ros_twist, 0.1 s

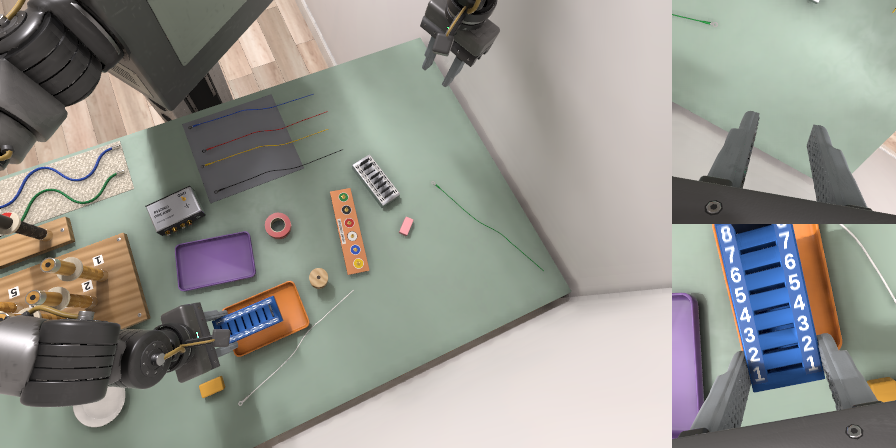R 458 -463 80, 19 29 -94, 83 -56 0, 52. L 538 143 239, 0 -1 -100, -97 22 0, 40. Base. Camera 601 -348 767, -11 25 -96, 84 54 4

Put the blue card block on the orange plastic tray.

right_twist: {linear: {x: 0.020, y: 0.021, z: -0.032}, angular: {x: 0.00, y: 0.00, z: 0.00}}
right_gripper: {position: 0.042}
left_twist: {linear: {x: 0.000, y: 0.000, z: 0.000}, angular: {x: 0.00, y: 0.00, z: 0.00}}
left_gripper: {position: 0.040}
cmd_vel: {linear: {x: 0.000, y: 0.000}, angular: {z: 0.00}}
